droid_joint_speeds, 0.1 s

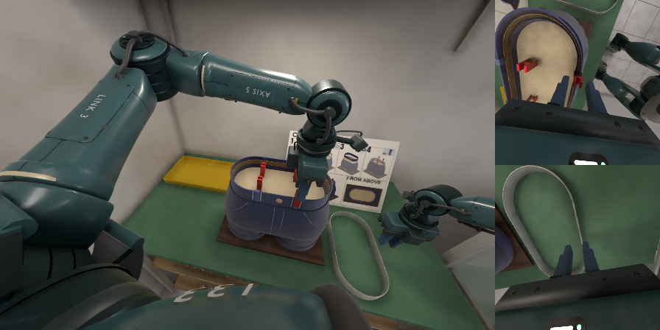R joints 94 40 -123 85 -84 60 -150, 506 -257 98, 0 0 -100, 21 -98 0, 20. L joints 112 21 -103 104 -71 81 1, 403 32 306, 0 -1 -100, -98 -22 0, 32. Torso joints 412. Base. Head 25 40. Camera 106 36 610, 69 32 -64, 42 -91 0

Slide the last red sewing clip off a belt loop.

[0.00, 0.00, 0.00, 0.01, 0.00, 0.00, 0.01, 0.82, -0.02, 0.00, -0.01, 0.02, -0.03, -0.02, 0.02, 0.71, 0.000, 0.000, 0.000, 0.00, 0.00, 0.00]
